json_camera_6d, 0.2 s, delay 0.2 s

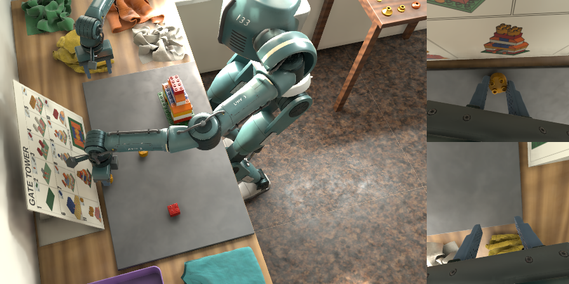R -386 -237 1580, -5 51 86, -94 27 -22, 60. L -333 110 1472, -5 51 86, -3 -86 51, 31. Base. Camera 1373, 5 -51 -86
{"right": {"position": [-0.386, -0.237, 1.580], "rotation": [0.350, 0.814, -0.463, -0.935, 0.275, -0.223], "gripper": 0.060}, "left": {"position": [-0.333, 0.110, 1.472], "rotation": [-0.998, -0.001, -0.059, -0.029, -0.859, 0.511], "gripper": 0.031}, "base": [0.000, 0.000, 0.000]}

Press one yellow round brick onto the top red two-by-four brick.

{"right": {"position": [-0.386, -0.237, 1.580], "rotation": [0.350, 0.814, -0.463, -0.935, 0.275, -0.223], "gripper": 0.060}, "left": {"position": [-0.312, 0.076, 1.464], "rotation": [-0.999, -0.014, -0.049, -0.013, -0.858, 0.513], "gripper": 0.000}, "base": [0.000, 0.000, 0.000]}
